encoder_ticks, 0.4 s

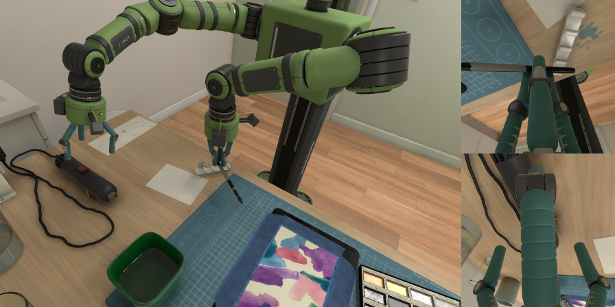R joints 99 20 -121 47 -69 62 -89, 683 -212 99, 26 2 -97, -89 -39 -25, 102. L joints 107 17 -116 102 -77 67 -92, 437 30 83, 0 1 -100, 16 -99 -1, 13. Torso joints 644. Camera 801 376 544, -58 -49 -65, -69 71 8
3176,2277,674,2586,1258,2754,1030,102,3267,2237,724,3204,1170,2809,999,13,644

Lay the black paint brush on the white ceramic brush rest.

3180,2293,661,2638,1224,2708,1193,102,3221,2078,749,3135,1158,2798,1020,0,644
